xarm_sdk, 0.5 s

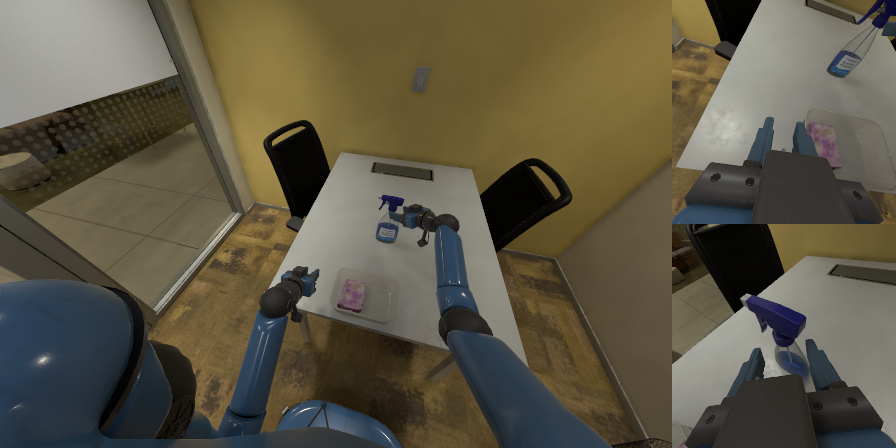R 817 -47 210, 65 60 -47, 67 -74 0, 60. L 487 212 166, 80 -5 -60, 0 -100 9, 30. Camera 109 21 813, 68 19 -71, 26 -96 0
right.set_servo_cartesian([817.4, -46.7, 210.3, -179.6, -62.1, 42.1])
right.set_gripper_position(543)
left.set_servo_cartesian([487.2, 211.8, 166.1, 171.7, -52.7, 6.4])
left.set_gripper_position(270)

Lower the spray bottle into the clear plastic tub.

right.set_servo_cartesian([847.2, -22.2, 193.8, -180.3, -61.9, 42.8])
right.set_gripper_position(420)
left.set_servo_cartesian([487.0, 211.8, 166.1, 171.7, -52.7, 6.4])
